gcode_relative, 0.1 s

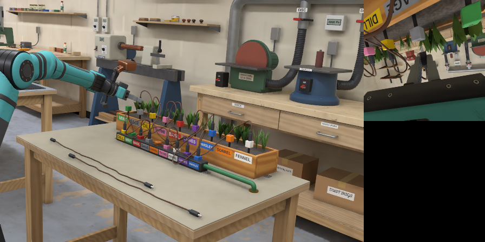R 1044 166 170, 80 -47 -38, 51 86 0, 13. Camera -398 -1068 505, 81 55 -22, 57 -82 6

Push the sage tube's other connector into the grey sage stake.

G91 G1 X0.0 Y0.0 Z0.0 A0.0 B0.0 C0.0 S0.5
